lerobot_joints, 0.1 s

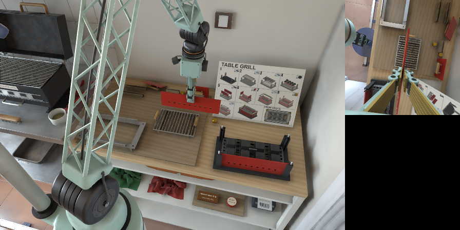R joints 9 26 120 4 34 -112, 648 -80 241, 0 4 -100, 98 18 0, 4. Torso joints 153. Base. Camera -176 -402 1054, 61 32 -72, 41 -91 -5
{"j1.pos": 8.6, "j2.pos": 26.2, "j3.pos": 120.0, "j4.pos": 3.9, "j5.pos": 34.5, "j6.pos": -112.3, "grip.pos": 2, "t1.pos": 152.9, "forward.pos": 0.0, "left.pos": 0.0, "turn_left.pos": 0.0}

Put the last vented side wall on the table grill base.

{"j1.pos": 13.8, "j2.pos": 27.0, "j3.pos": 117.9, "j4.pos": 1.8, "j5.pos": 35.7, "j6.pos": -116.3, "grip.pos": 0, "t1.pos": 153.0, "forward.pos": 0.0, "left.pos": 0.2, "turn_left.pos": 0.0}
